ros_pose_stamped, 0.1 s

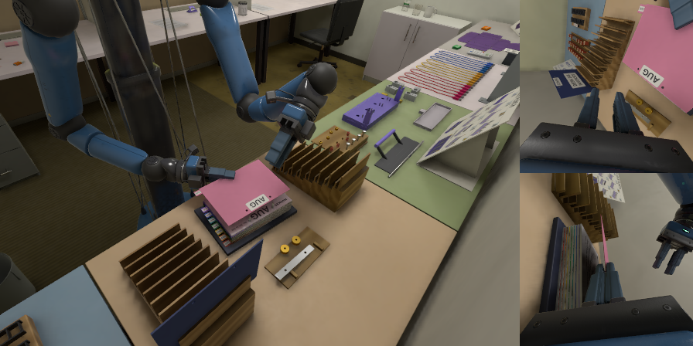R 414 0 93, 75 66 -2, 1 1 100, 4. L 556 18 240, 13 -78 -61, -10 61 -79, 26. Base. Camera 869 -364 656, -50 53 -68, 70 72 5
right_pose: {position: {x: 0.4144, y: -0.0004, z: 0.0929}, orientation: {x: 0.296, y: 0.649, z: 0.638, w: 0.291}}
right_gripper: {position: 0.0045}
left_pose: {position: {x: 0.5565, y: 0.0178, z: 0.2398}, orientation: {x: -0.071, y: 0.896, z: -0.438, w: 0.036}}
left_gripper: {position: 0.0258}
base: {forward: 0.0000, left: 0.0000, turn_left: 0.000}

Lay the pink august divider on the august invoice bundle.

right_pose: {position: {x: 0.4264, y: -0.0014, z: 0.0899}, orientation: {x: 0.295, y: 0.651, z: 0.635, w: 0.292}}
right_gripper: {position: 0.0002}
left_pose: {position: {x: 0.5566, y: 0.0178, z: 0.2399}, orientation: {x: -0.071, y: 0.896, z: -0.438, w: 0.036}}
base: {forward: 0.0000, left: 0.0001, turn_left: 0.000}
